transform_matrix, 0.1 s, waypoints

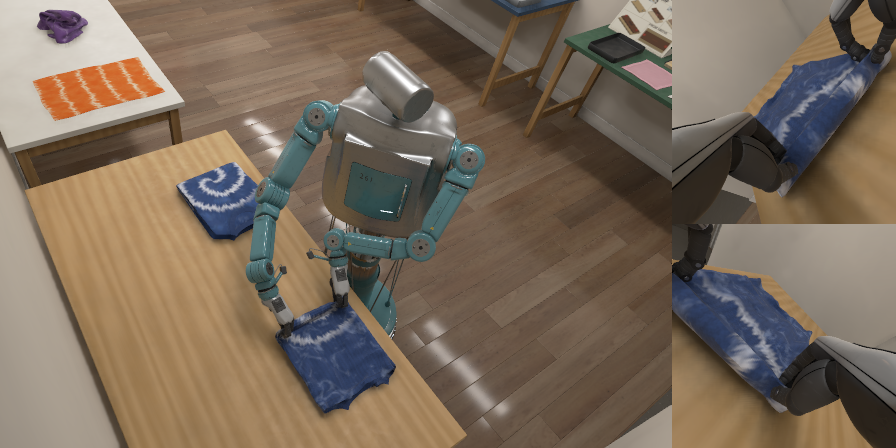R 535 -145 39, 6 9 -99, 57 81 11, 1, tips 17 42 122, 16 59 125, 4 58 124. L 372 -18 39, 9 6 -99, -79 -61 -11, 1, tips 17 -41 122, 16 -58 124, 4 -56 124. Base. Camera 1328 106 1504, -66 -12 -75, -31 94 12
right matrix: -0.819 0.570 0.063 0.535 0.573 0.815 0.087 -0.145 -0.002 0.107 -0.994 0.039; gripper: 0.001; thumb: 0.017 0.042 0.122; index: 0.016 0.059 0.125; middle: 0.004 0.058 0.124
left matrix: 0.613 -0.785 0.089 0.372 -0.790 -0.609 0.065 -0.018 0.003 -0.110 -0.994 0.039; gripper: 0.001; thumb: 0.017 -0.041 0.122; index: 0.016 -0.058 0.124; middle: 0.004 -0.056 0.124
base: 0.000 0.000 0.000

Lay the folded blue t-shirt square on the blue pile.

right matrix: -0.820 0.569 0.058 0.539 0.572 0.816 0.078 -0.144 -0.003 0.097 -0.995 0.062; gripper: 0.000; thumb: 0.020 0.068 0.109; index: 0.020 0.038 0.115; middle: 0.004 0.049 0.120
left matrix: 0.616 -0.784 0.076 0.375 -0.788 -0.613 0.057 -0.012 0.002 -0.095 -0.996 0.063; gripper: 0.000; thumb: 0.019 -0.068 0.109; index: 0.019 -0.036 0.115; middle: 0.004 -0.047 0.120
base: 0.001 0.000 0.000
